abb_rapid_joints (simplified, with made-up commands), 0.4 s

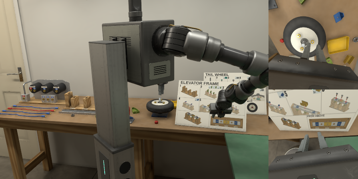R joints 69 44 -122 111 2 -28 -105, 485 -150 916, 45 54 -71, 77 -64 0, 30. L joints 86 42 -114 107 -69 -11 84, 460 318 955, -2 6 -100, 94 34 0, 20. Torso joints 886. Base. Camera -588 -946 1444, 52 81 -27, 83 -55 -5
T_ROB_R: MoveAbsJ [69.1,44.0,-121.7,111.2,1.5,-27.7,-105.2], v10, fine, tool0;
T_ROB_R: g_MoveTo 30.4;
T_ROB_L: MoveAbsJ [86.3,41.7,-113.6,106.8,-69.0,-10.6,83.7], v10, fine, tool0;
T_ROB_L: g_MoveTo 20.1;
Set_torso [885.7];
Set_base [0.0,0.0,0.0];

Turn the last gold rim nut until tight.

T_ROB_R: MoveAbsJ [69.1,44.0,-121.7,111.1,1.5,-27.7,-105.2], v10, fine, tool0;
T_ROB_L: MoveAbsJ [85.2,44.4,-112.2,107.6,-66.5,-10.7,96.9], v30, fine, tool0;
